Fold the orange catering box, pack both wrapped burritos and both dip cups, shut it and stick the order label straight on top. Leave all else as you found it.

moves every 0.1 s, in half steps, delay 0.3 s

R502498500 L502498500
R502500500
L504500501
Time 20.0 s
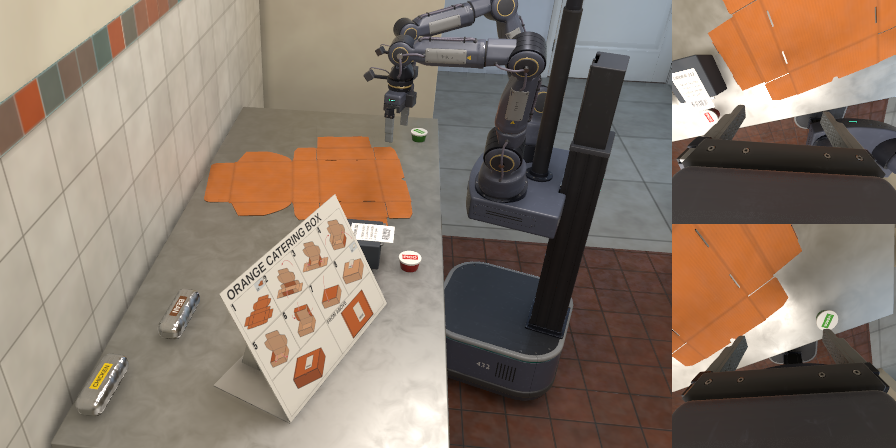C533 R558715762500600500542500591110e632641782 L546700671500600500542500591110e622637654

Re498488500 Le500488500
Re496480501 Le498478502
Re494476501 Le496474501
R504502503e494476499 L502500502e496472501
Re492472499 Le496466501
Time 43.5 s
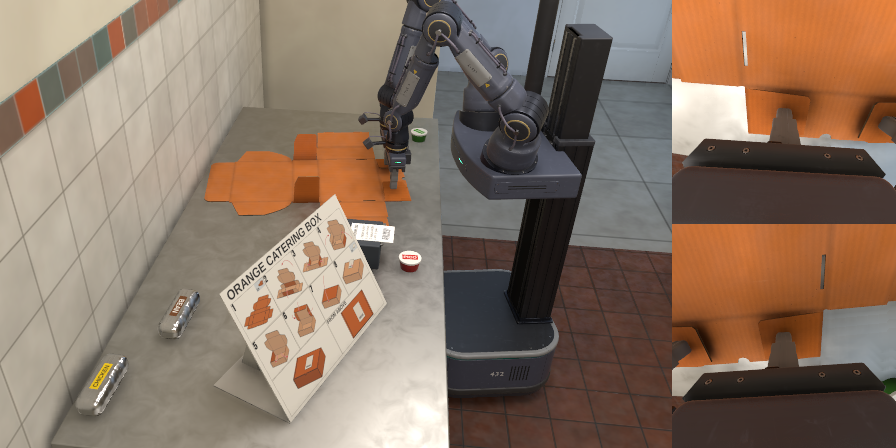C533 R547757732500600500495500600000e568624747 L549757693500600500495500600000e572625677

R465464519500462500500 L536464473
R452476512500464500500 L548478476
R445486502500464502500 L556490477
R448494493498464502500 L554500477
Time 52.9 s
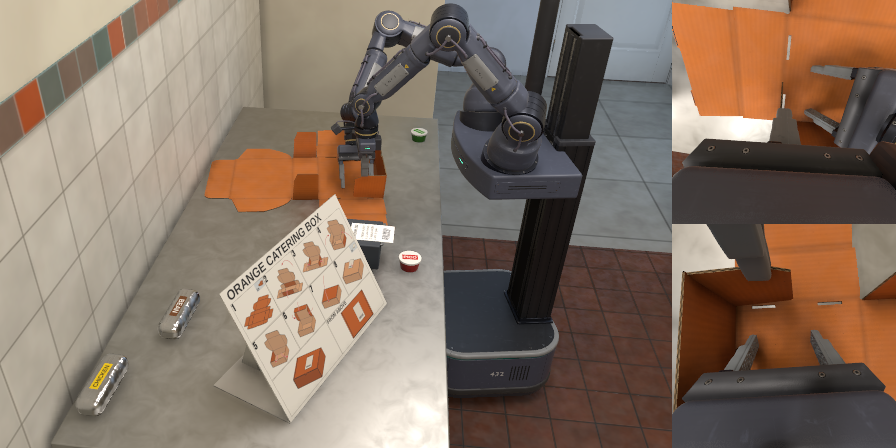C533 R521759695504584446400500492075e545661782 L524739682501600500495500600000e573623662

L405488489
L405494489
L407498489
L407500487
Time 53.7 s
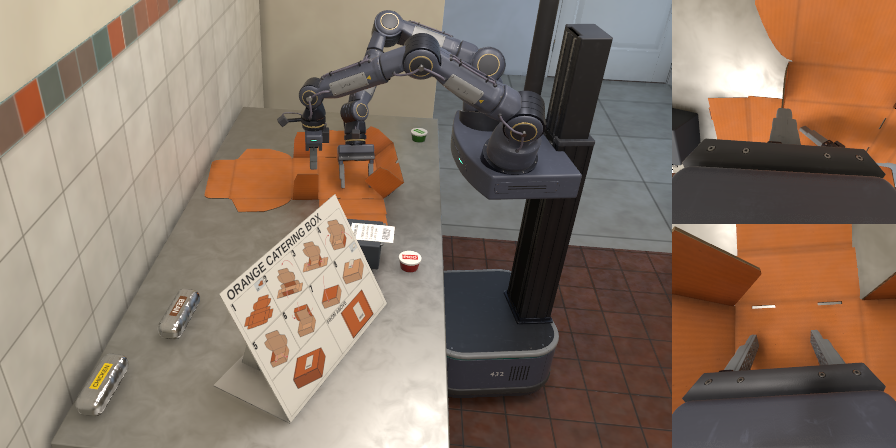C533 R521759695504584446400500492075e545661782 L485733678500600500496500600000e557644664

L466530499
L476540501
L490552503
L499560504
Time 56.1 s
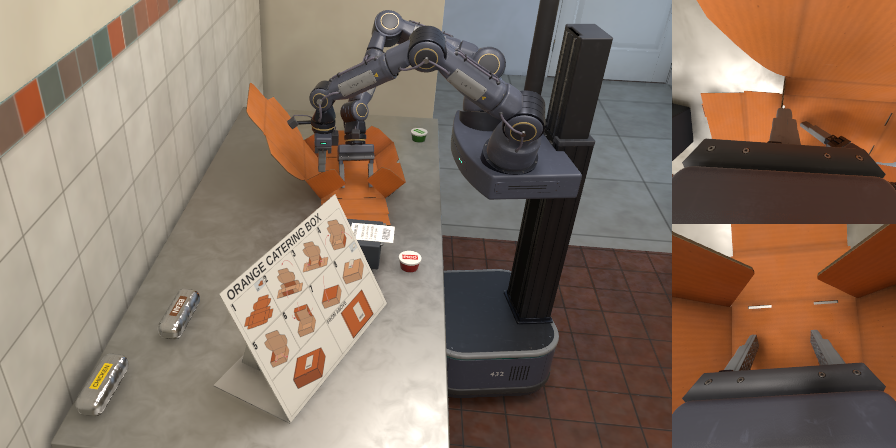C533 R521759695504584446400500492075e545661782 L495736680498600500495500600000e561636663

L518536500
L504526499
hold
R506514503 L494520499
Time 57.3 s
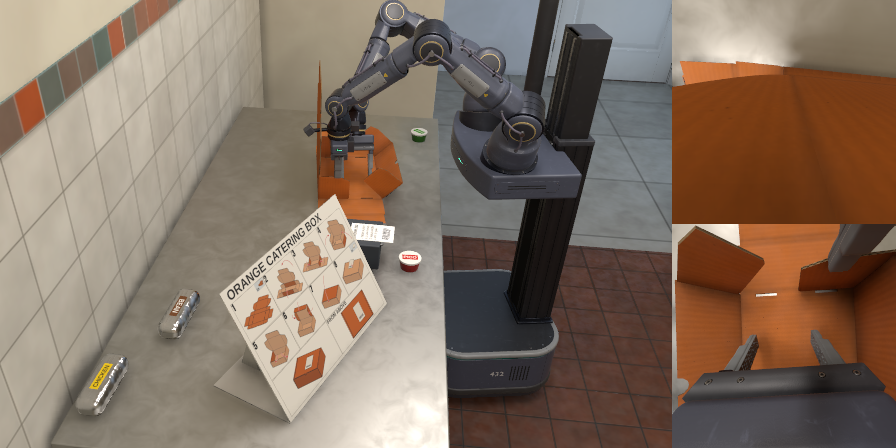C533 R520751702503589455400500493076e549650782 L506742682499600500495500600000e564633663

R531452583524500499500
R539464586522500499500
R542472587522500501500
R544474587522500501500
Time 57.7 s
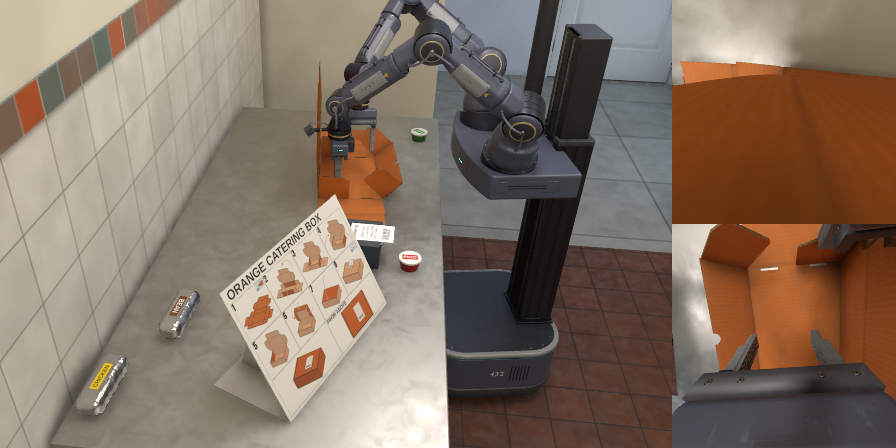C533 R522735717501596473400500496076e560633783 L506742682499600500495500600000e564633663

R544476587520500501500
R540488578518500500500
R533508565516500498500
R523530541510500499500
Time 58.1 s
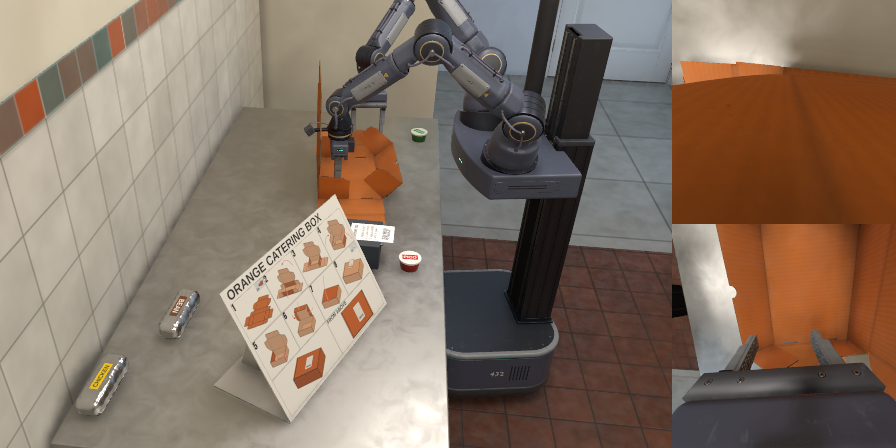C533 R531729736500599489400500496076e572622788 L506742682499600500495500600000e564633663

R512546518
R504540503
hold
R500502498
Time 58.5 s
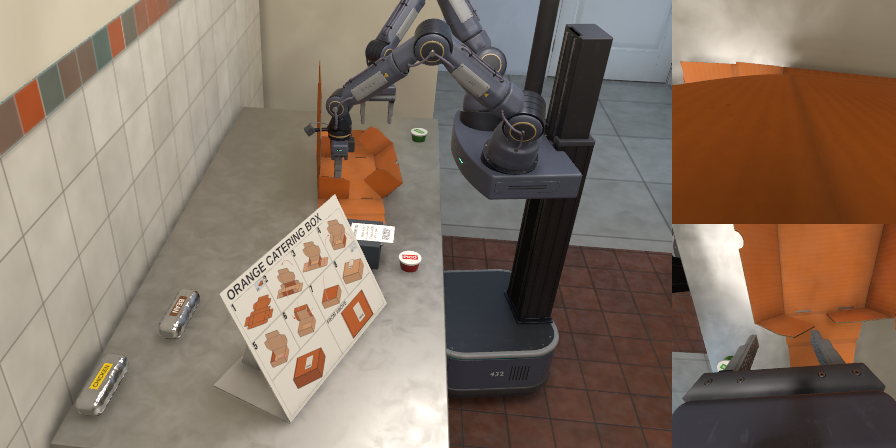C533 R538730750500600500400500496076e579618790 L506742682499600500495500600000e564633663

hold
hold
R488504496
R470510496
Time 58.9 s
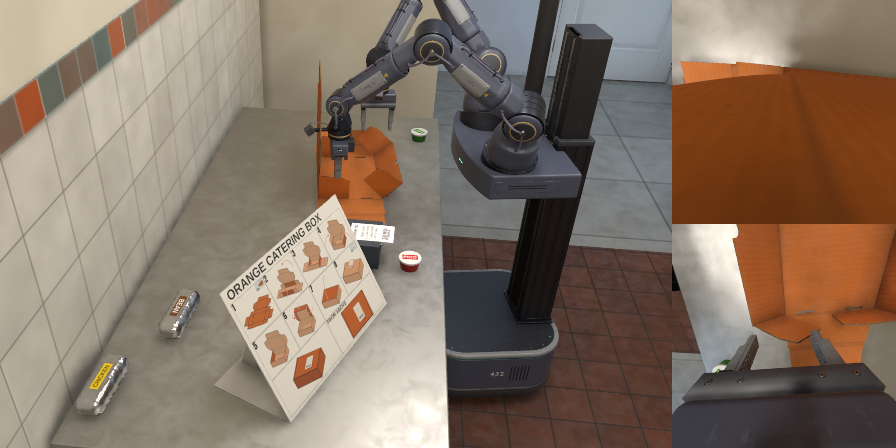C533 R538735751500600500400500496076e576620790 L506742682499600500495500600000e564633663

R458512494
R454508494
R454506496
R452508495
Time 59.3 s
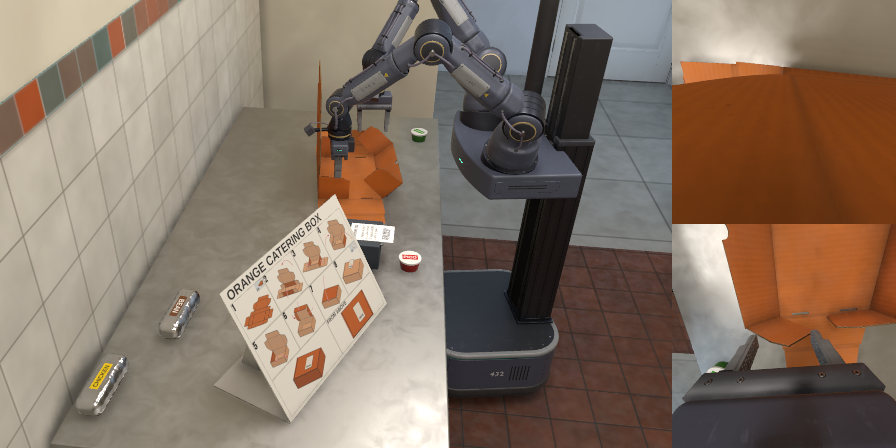C533 R533737750500600500400500496076e573621789 L506742682499600500495500600000e564633663

R454512496
R456516496
R460518496
R466520497
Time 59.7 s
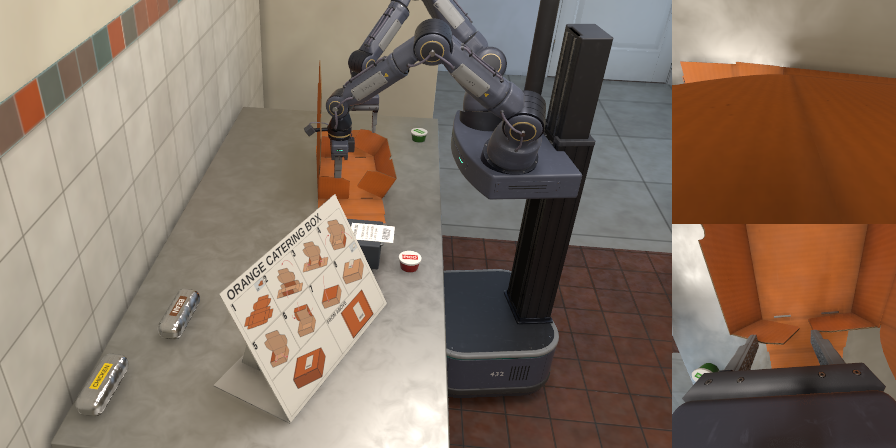C533 R523737749501600500400501496076e568626788 L506742682499600500495500600000e564633663

R472520496
R478522497
R486518498
hold
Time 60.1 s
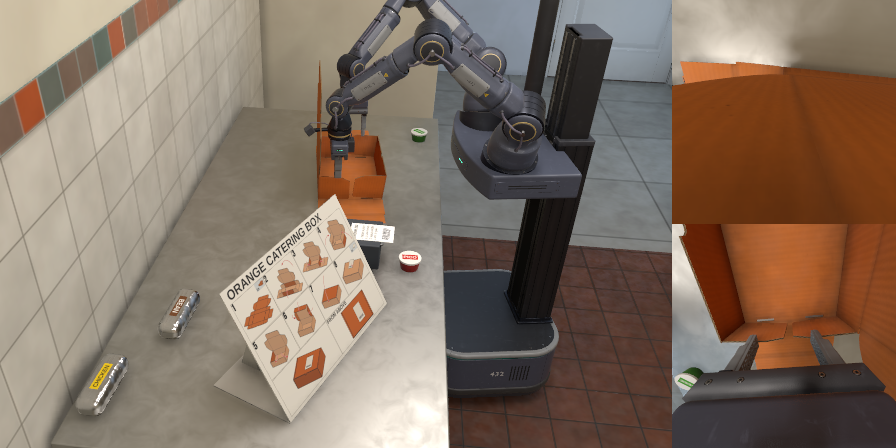C533 R515740748501600500400501496076e562631786 L506742682499600500495500600000e564633663

hold
R496512499500500500500 L502498500
L502484500
L504472482
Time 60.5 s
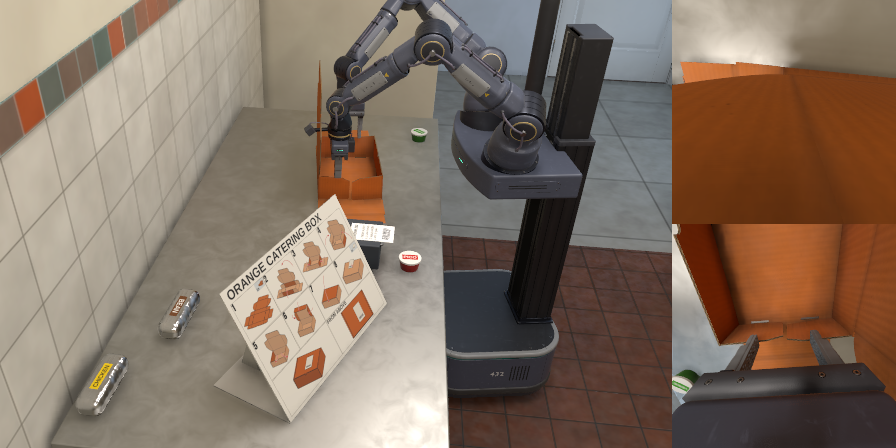C533 R513741748500600500400500496074e560633785 L506741682498600500495500600000e564633663

L510466459
L518482430
L523502410
L524514400
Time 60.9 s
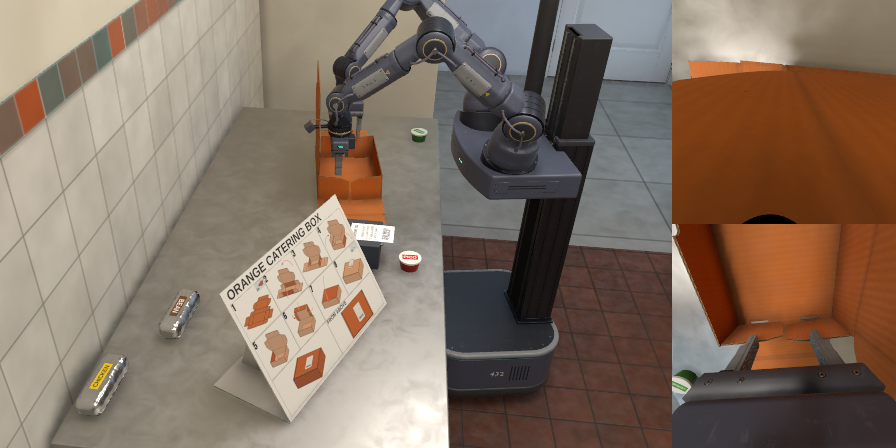C533 R512741748500600500400500495074e560633785 L506737679499600500496500600000e565631662

L526514399
L526512403
L526516403498502498500
L523524408
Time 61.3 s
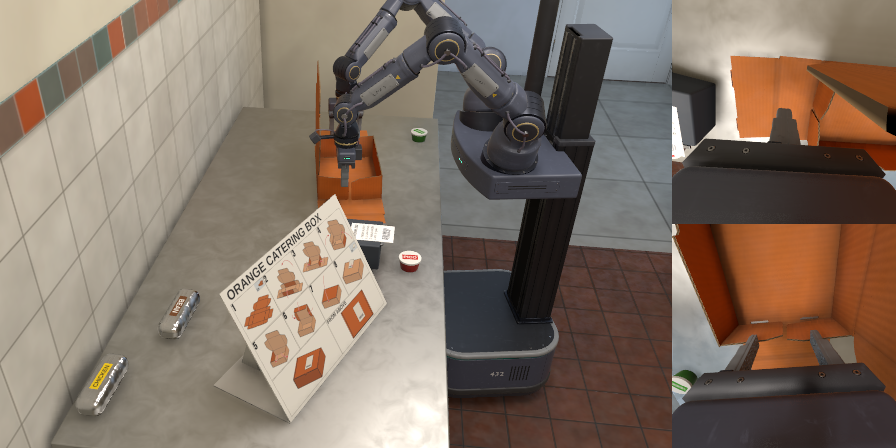C533 R512741748500600500400500495075e560633785 L511738660499600500495500600000e569628652

L521538418
L516558446
L507572477
L503568494
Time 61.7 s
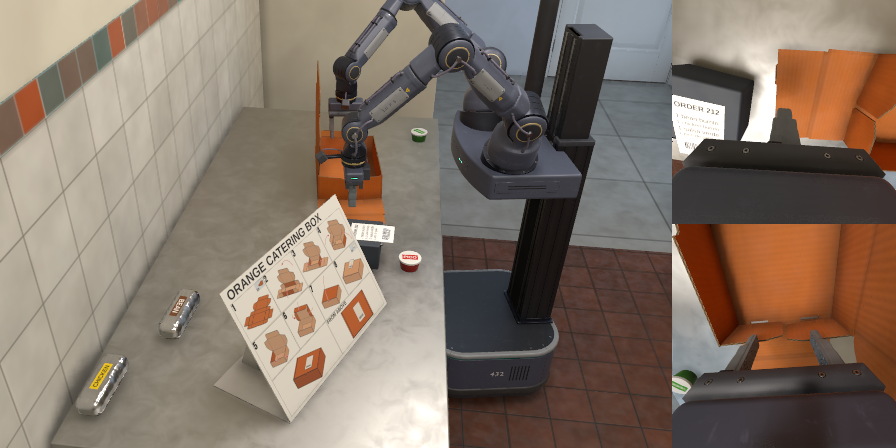C533 R512741748500600500400500495075e560633785 L516743639500600500496500600000e572629641

L502554500
L500530502
hold
hold
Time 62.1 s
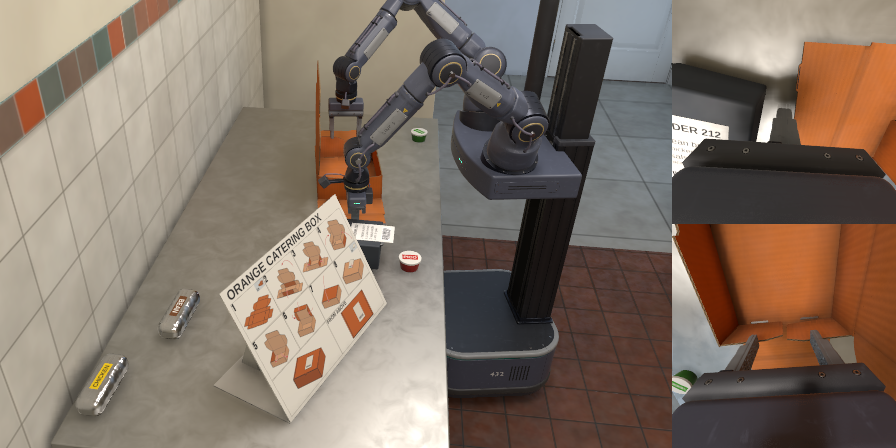C533 R512741748500600501400500495075e560633785 L518756634501600500496500600000e567637636

hold
hold
hold
L502498502
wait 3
L499494510
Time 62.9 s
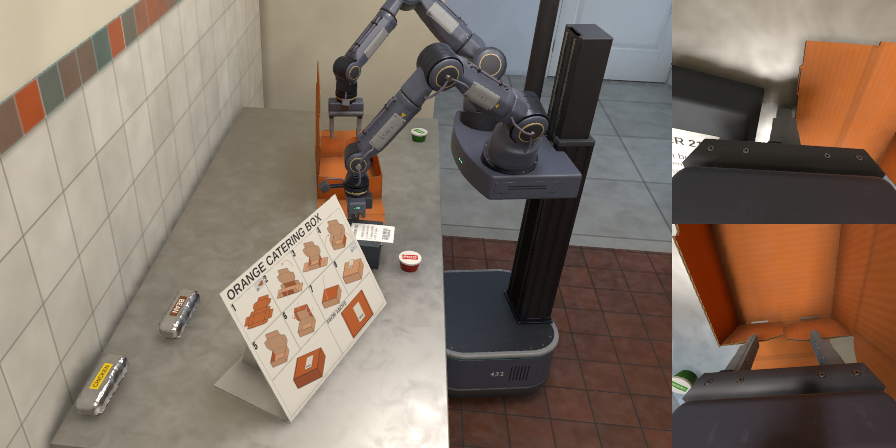C533 R512741748500600501400500495075e560633785 L518760634500600500496500600000e566639637

L498488518
L497476520
L500468518
L499462524
L500462530
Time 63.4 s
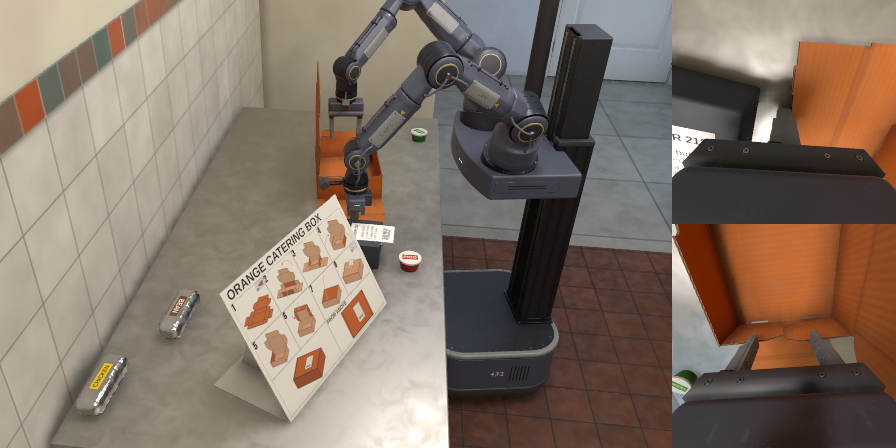C533 R512741748500600501400500495075e560633785 L517758636500600499496501600000e566638638

L499458536
L499458538
L498458540
L498458544
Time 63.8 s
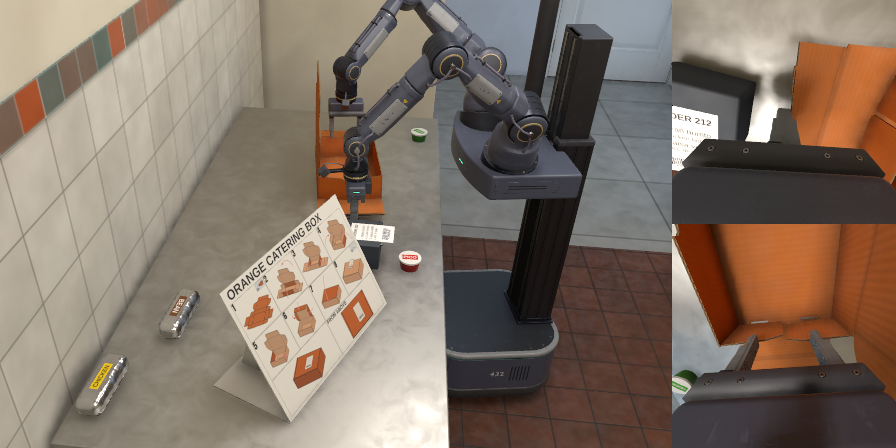C533 R512741748500600501400500496075e560633785 L517751639500600499496501600000e569633640

L497458548
L499460552
L499462554
L498462558
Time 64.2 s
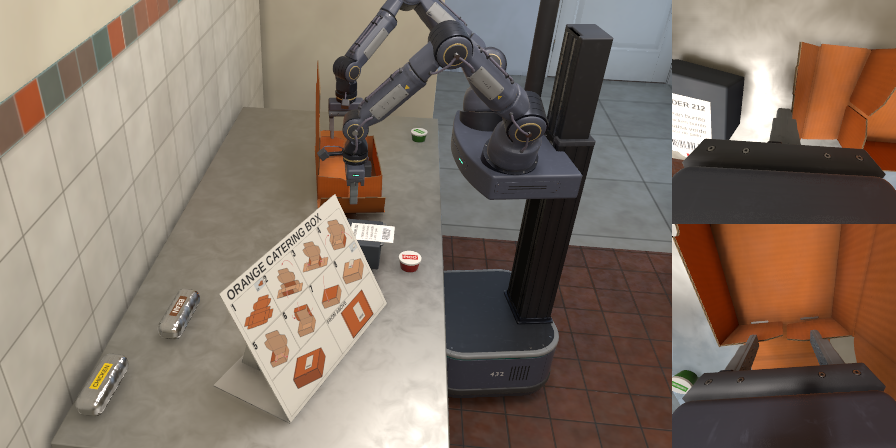C533 R512741748500600501400500496075e560633785 L517741647500600499496501600000e572628644

L498466560
L497470562
L497476562
L497482566e499496522
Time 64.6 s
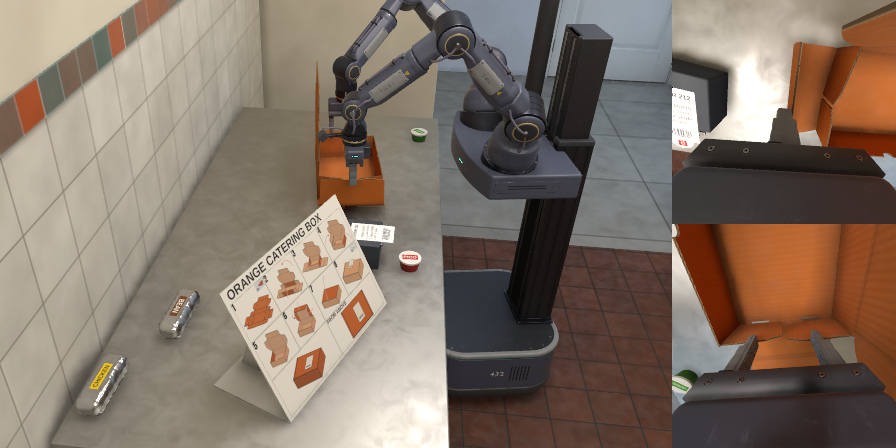C533 R512741748500600500400500496077e560633785 L516733659500600499496501600000e574624649

L499490566
L499496568
L499502568
L497508564
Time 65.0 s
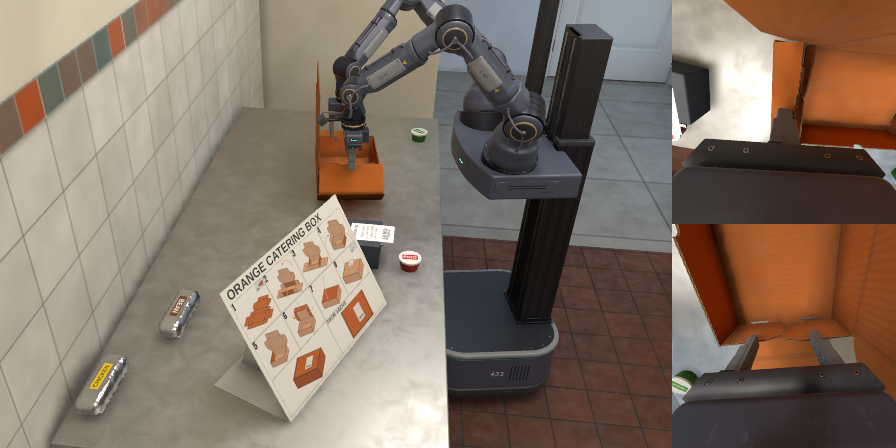C533 R512741748500600500400500496075e560633785 L515728673500600500496501600000e575622655

L498518560
L498526556
L500536544
L499546534
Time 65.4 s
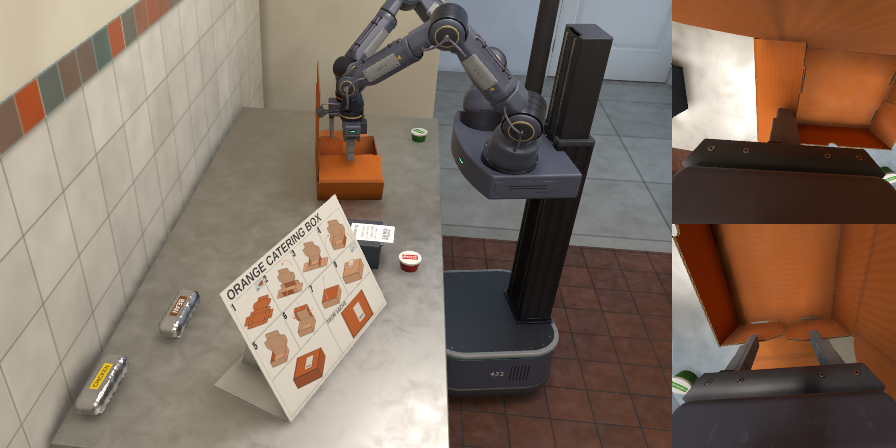C533 R512741748500600500400500496075e560633785 L515729687500600499496501600000e573623662

L501550522
L500552512500498500500
L502552500
L501552490
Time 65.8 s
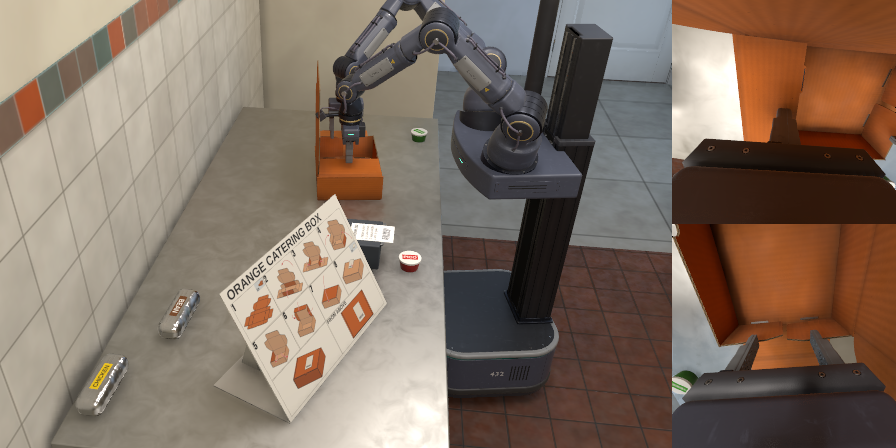C533 R512741748500600500400500496075e560633785 L514737696500600500496500600000e569627669

L503550480490500501500
L502548470480500499500
L504542474480500499500
L503542480484500500500
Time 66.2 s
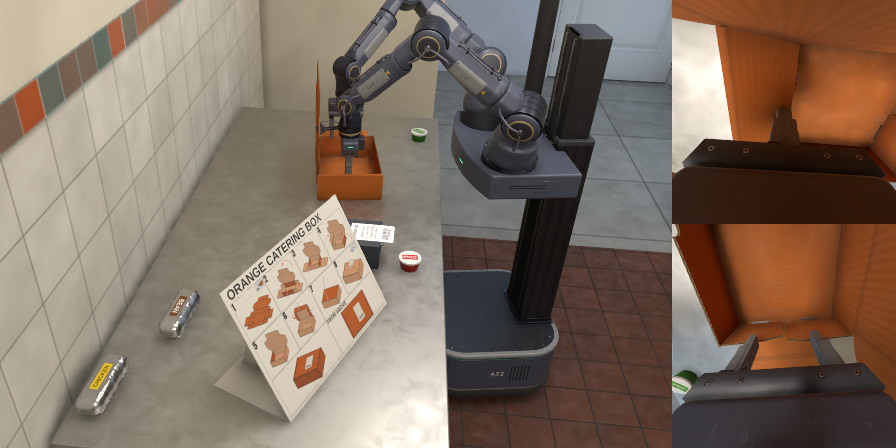C533 R512741748500600500400500496075e560633785 L514748695500600499495502600000e564633672

L501538490488500498500
L500532498492500499500
L502520500
hold
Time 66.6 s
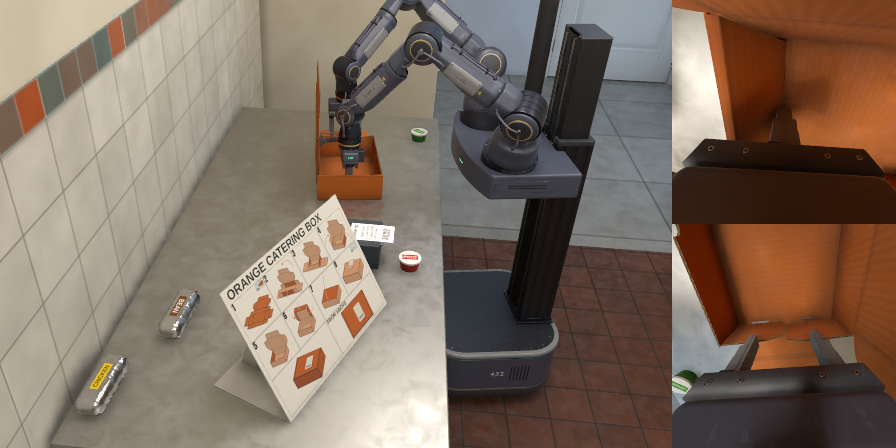C533 R512741748500600500400500496075e560633785 L515758691501599485495515599000e561639680

hold
R502498498500500500460
R502482498500502500460
R503468508500508500460
R503462521500518500500
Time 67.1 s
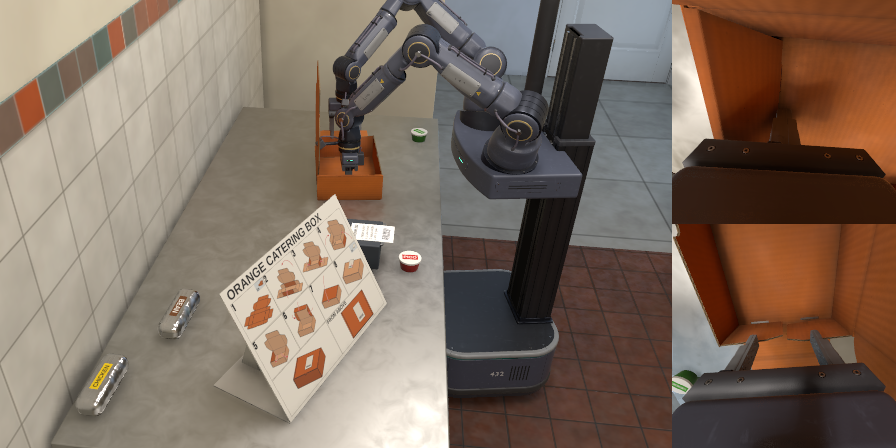C533 R512741748500600500400500496075e560633785 L514760691501598482495518598000e560642682

R500478532500528500460e516488518
R499494538500536500460e510496517
R498504540500538500465
R500506540500538500500
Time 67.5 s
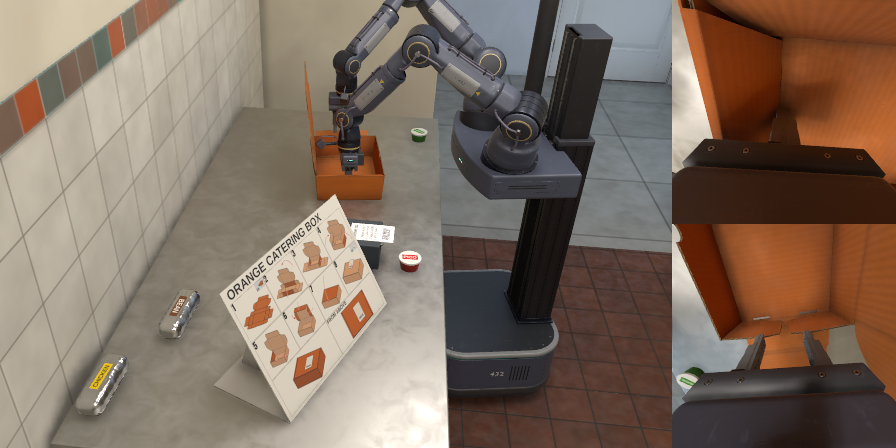C533 R512736750500600500400500502048e563630786 L514760691501598482495518598000e560642682

R501506538500538500500
R499506538500538500500
R499504538500536500500
R498504540502538500500
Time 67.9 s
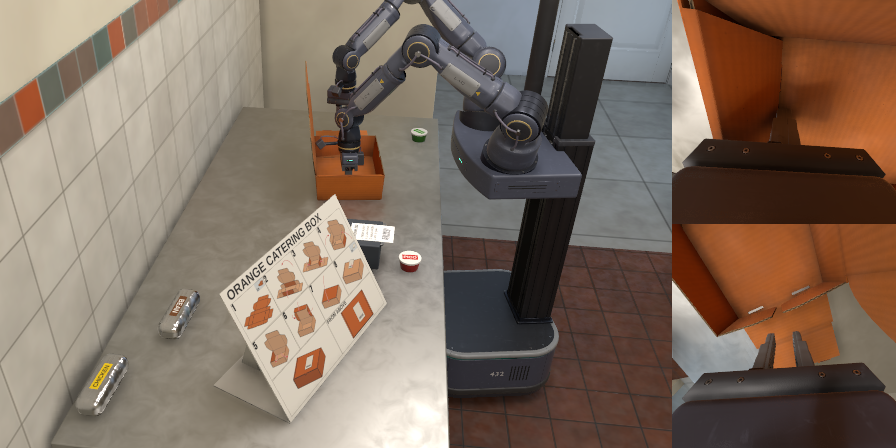C533 R512736758500600500404500530017e565629790 L514760691501598482495518598000e560642682

R499506538502538500500
R499506538500538500500
R498504540500536500500
R499504538500536500500
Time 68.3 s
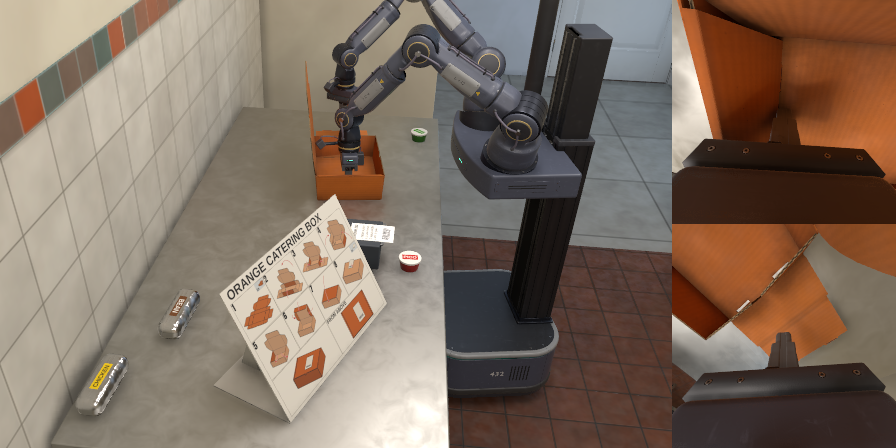C533 R511737767500600500417500555000e566629792 L514760691501598482495518598000e560642682

R501506538500538500500
R501506538500538500500
R499506536500536500500
R499506536500536500500
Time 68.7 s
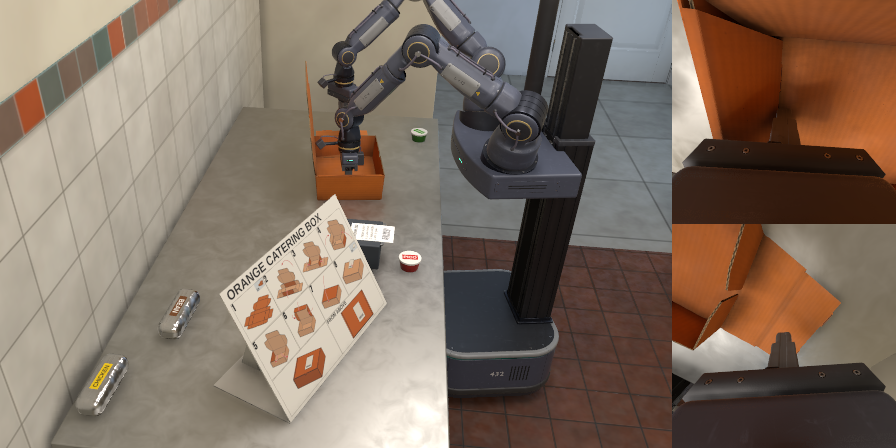C533 R511739776501600500436500577000e567629793 L514760691501598482495518598000e560642682

R499506538502538500500
R500508540502538500500
R501516536500536500500
R499528536500536500500
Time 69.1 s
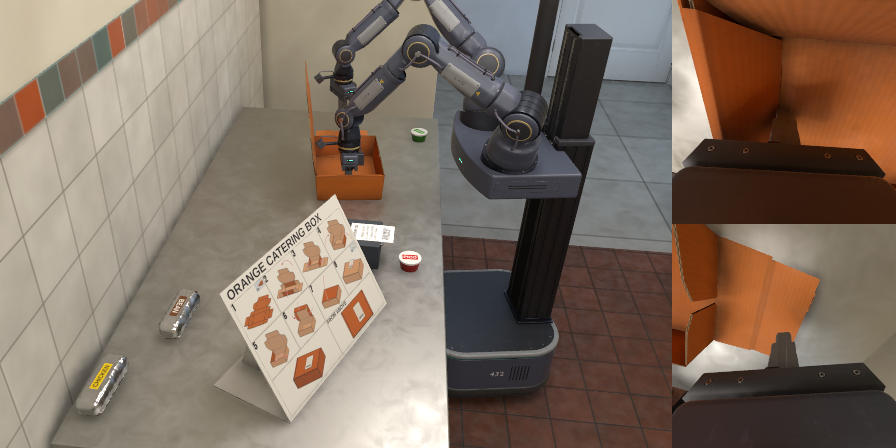C533 R510740784501600499460501591000e567629795 L514760691501598482495518598000e560642682

R498550528500528500500
R500570516500518500500
R501570506
R502558502
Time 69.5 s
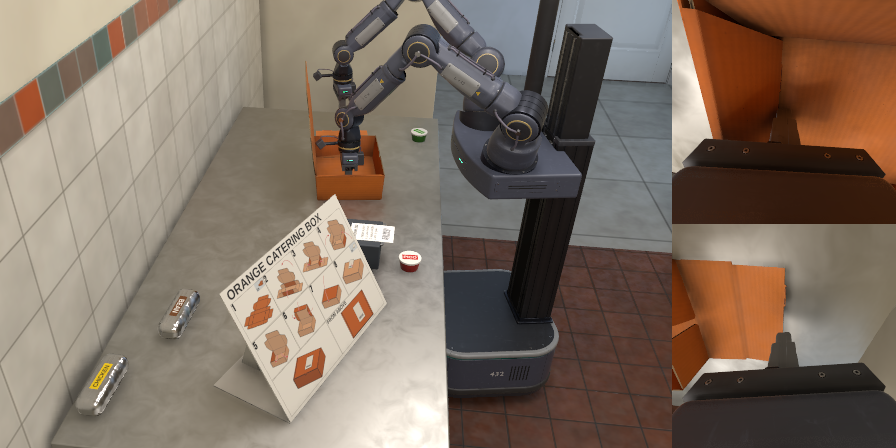C533 R510744793501600500487500599000e566631796 L514760691501598482495518598000e560642682

R502532498
hold
hold
hold
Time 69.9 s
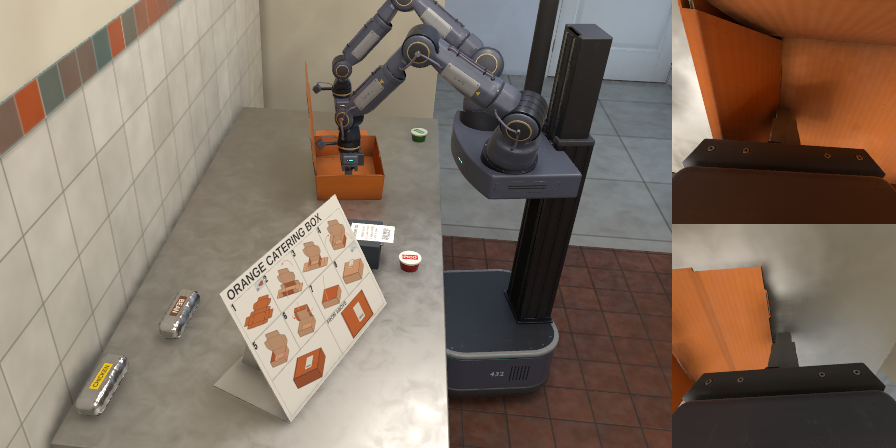C533 R510759795501600500495501600000e560640797 L514760691501598482495518598000e560642682

hold
hold
R505494491
R510488483
R509478481
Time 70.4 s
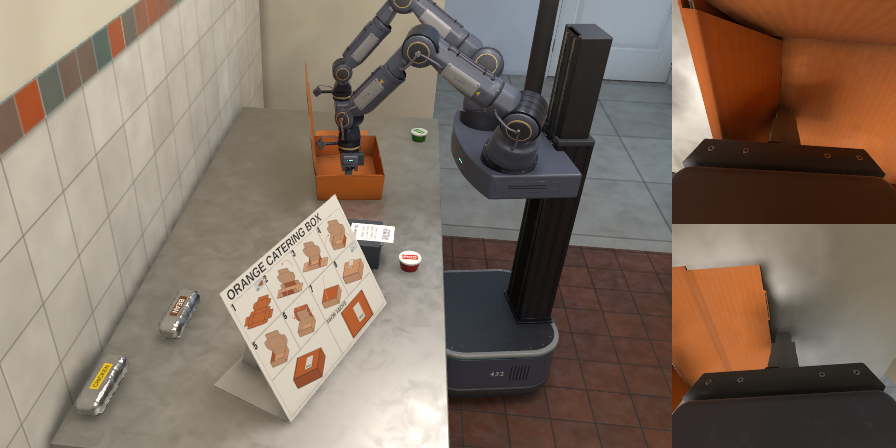C533 R510760795501600500495500600000e559641797 L514760691501598482495518598000e560642682

R504468484
R503462478500500500500
R504460472
R503458466
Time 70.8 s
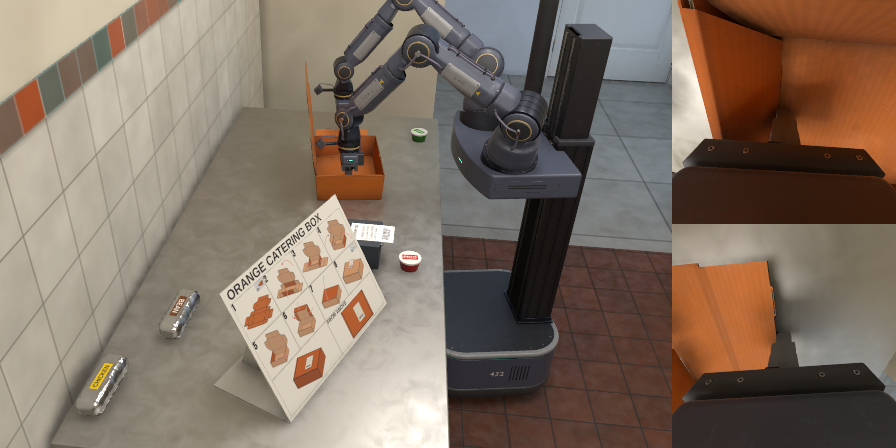C533 R511757793500600500495500600000e561638796 L514760691501598482495518598000e560642682

R503458464
R501458462
R502458458
R501458452
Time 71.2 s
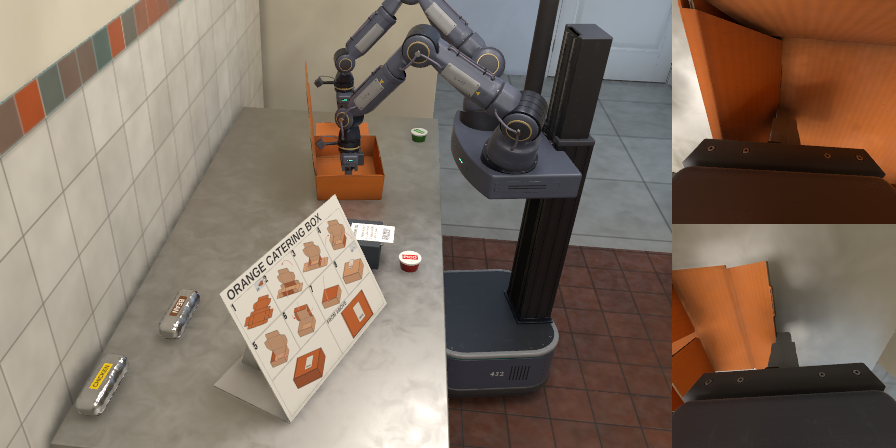C533 R511748788500600500495500600000e564633793 L514760691501598482495518598000e560642682

R501458446
R500460443
R500462441
R500466439e506488483
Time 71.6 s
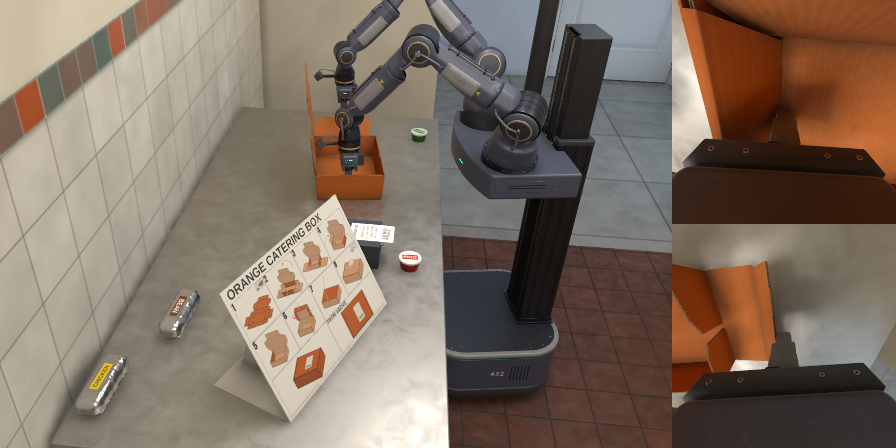C533 R511739780500600500495500600000e567627789 L514760691501598482495518598000e560642682

R501468436
R501474434
R500480429
R500488427
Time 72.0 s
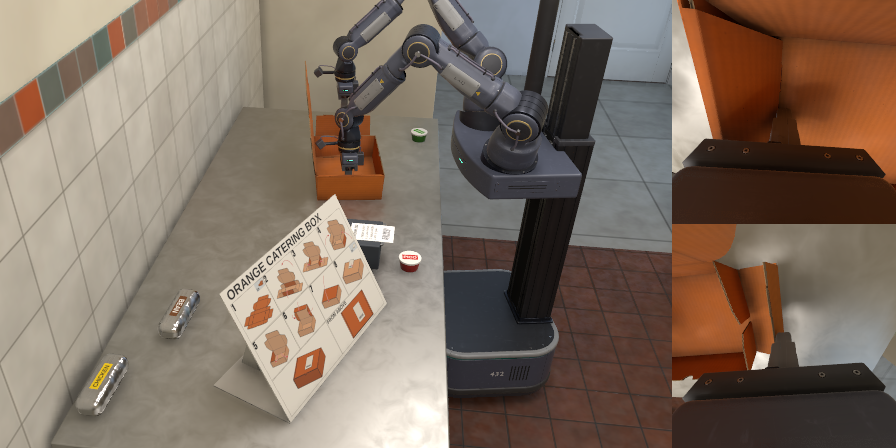C533 R511732768501600500495500600000e569623785 L514760691501598482495518598000e560642682

R500496427
R500504429
R499510431
R501518436
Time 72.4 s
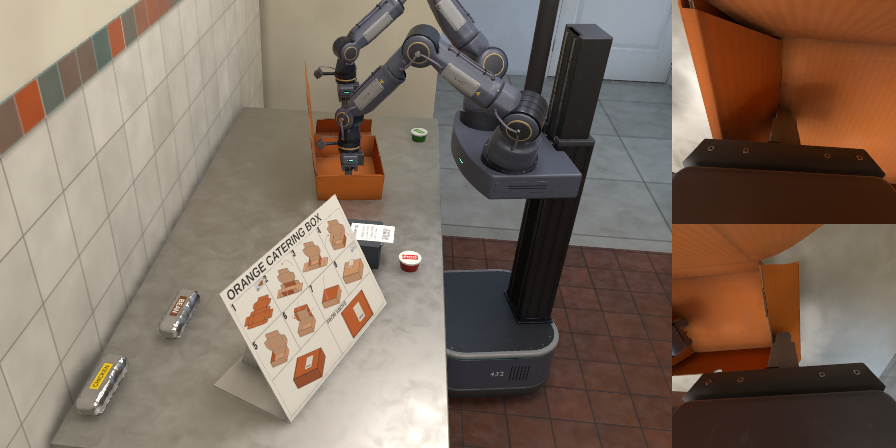C533 R512728753501600500495500600000e569622778 L514760691501598482495518598000e560642682

R502528444
R500538458
R500546468500502500500
R501550478500506500500
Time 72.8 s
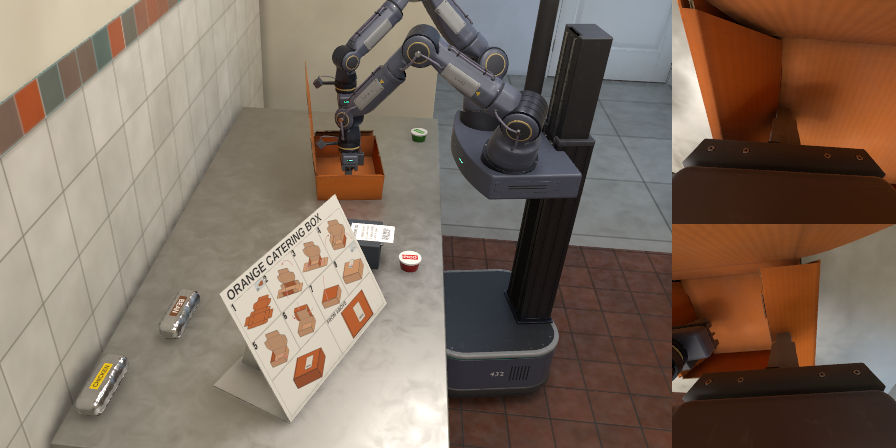C533 R512731739501600500495500600000e566624770 L514760691501598482495518598000e560642682

R502552488500506500500
R502554500500504500500
R502552512502502500500
R501548524512502502500
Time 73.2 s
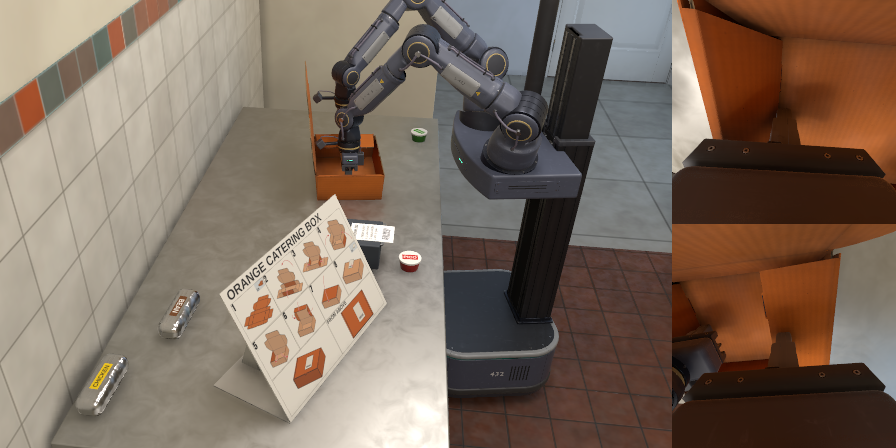C533 R511741732501600500498500600000e561629764 L514760691501598482495518598000e560642682

R502548531520500501500
R503544525522500499500
R502538516520500499500
R501522508
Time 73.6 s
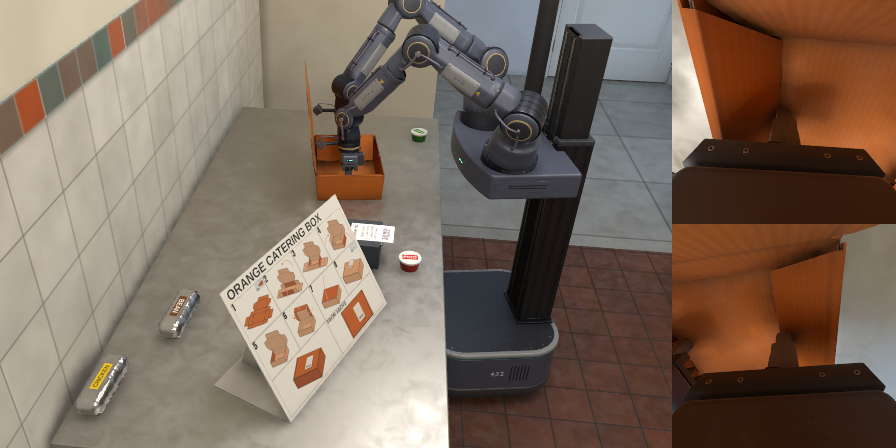C533 R511752736500600506499494600000e557634761 L514760691501598482495518598000e560642682

R503508505504500501500
R502500502
hold
R502498502500500502500 L502510498500500502500
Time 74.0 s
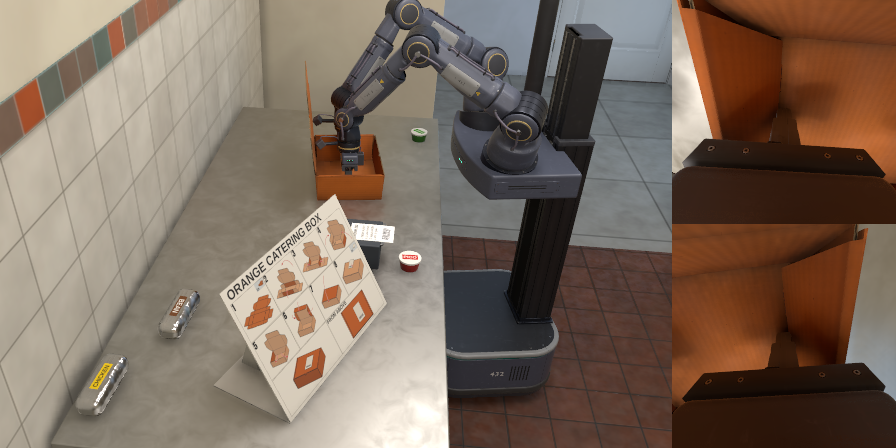C533 R511758739500599517499483599000e554639753 L514760691501598483495518598000e560642682

R502498502500498514500 L503506496498500514500
R503496505500496526500 L503498494498500526500
R505494505500496532500 L503492492500500532500
R505494505500496532500 L504488488497500534500
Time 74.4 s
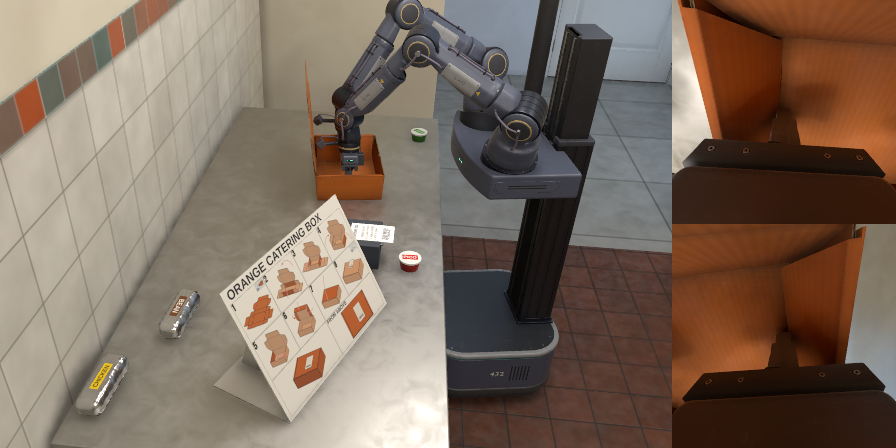C533 R511758739498599517499483599000e555639752 L514760691499598482495518598000e560641683

R505494509500496528500 L504486486498500530500
R505494511501498524500 L504484488499498524500
R501494518 L503490480498498514500
R501498524501500504500 L504496474
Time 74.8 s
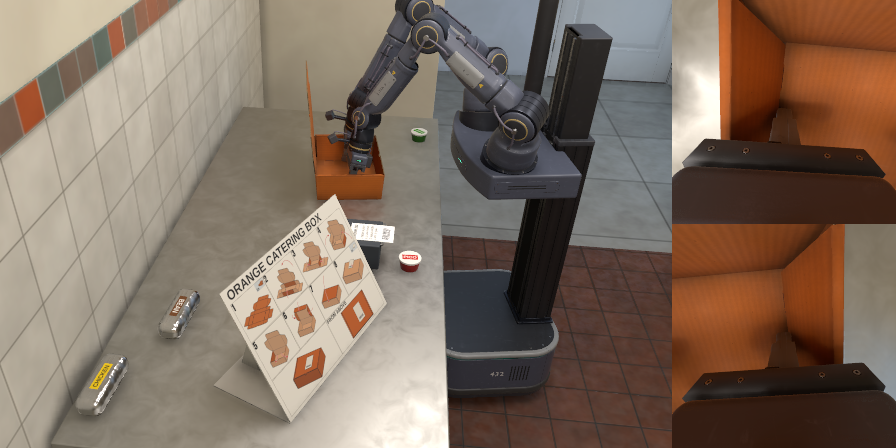C533 R512758739476596516500484599000e561633744 L515758690477595481491517598000e567636691

R502500533 L504498468
R501500536 L505500464
R501500538 L505500462
R501502536 L505500462
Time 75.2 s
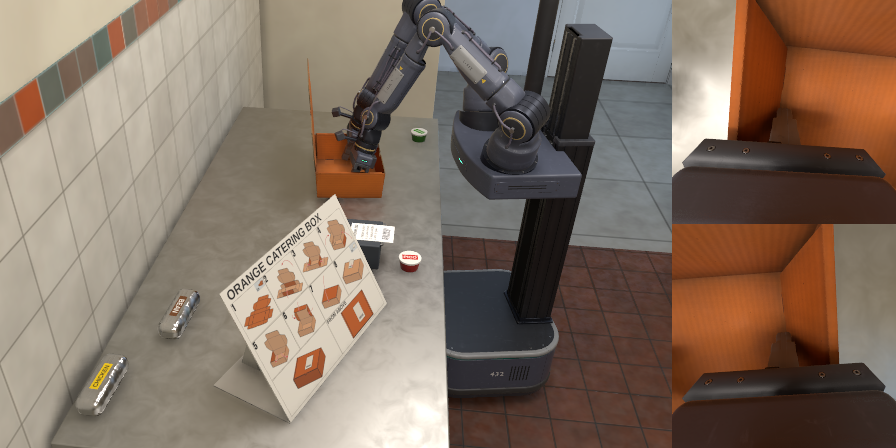C533 R512757741467594513499486599000e565632737 L514757689468593483490515598000e571633697

R502502529 L504498470
L503500476
R503512521 L505510480
R504520517 L504518484
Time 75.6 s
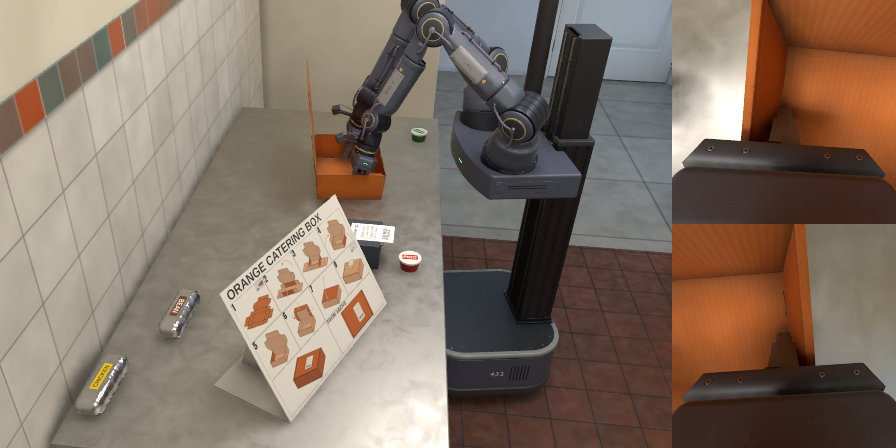C533 R512757744467594512499487599000e565631739 L515757685468593483490514598000e570633694

R504524515 L502520488
R503528510 L501522492
R503530506 L503528496
R503532505 L502532500
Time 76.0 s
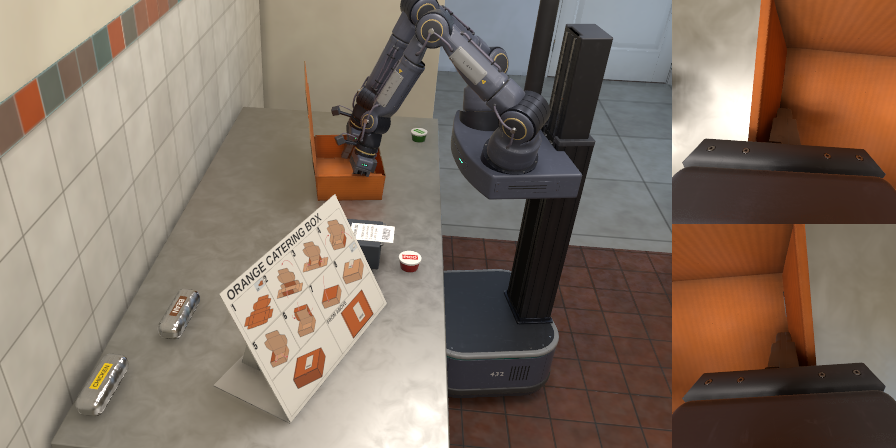C533 R512758744467593514499485599000e564632739 L515758684469593482490516598000e570634694

hold
R504526503 L500526500
R502508498 L499508504
R503492492500502500500 L499490510500498500500
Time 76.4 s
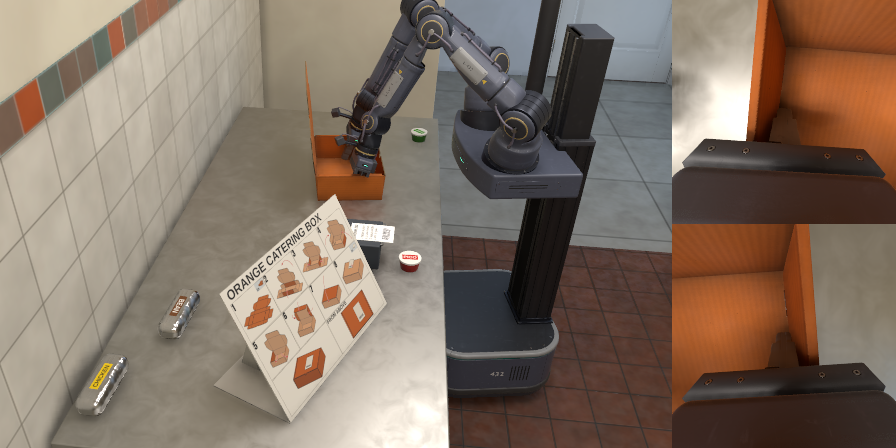C533 R512759744468594515499484599000e563633738 L515759684470593481491516598000e569635695

R504486486500502488500 L498484516504498488500
R502484482497500475500 L499484520507498477500
R500482484494500467500 L502484516508500469500
R502478482491500466500 L502478516513502467500
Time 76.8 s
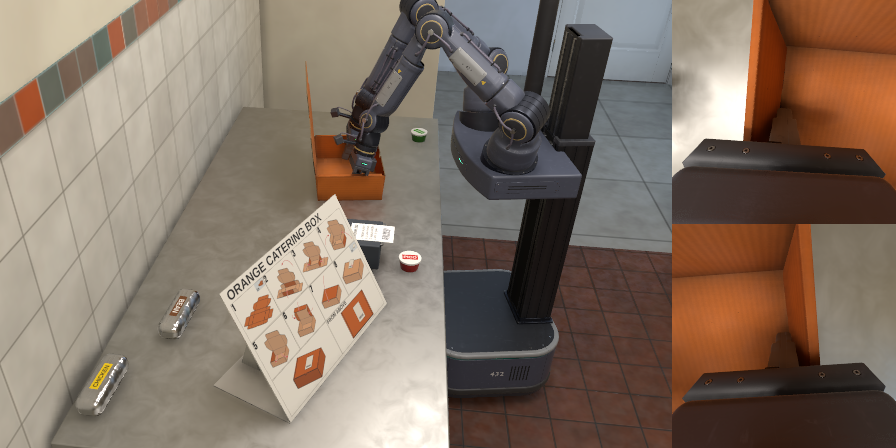C533 R512758743471595515499484599000e564632739 L515758686473594482491516598000e570634694

R502462482482498473500 L502462516520502474500
R502450484476498481500 L500450514525500483500
R503464490483500490500 L501464508517500492500
R503488496 L502486502
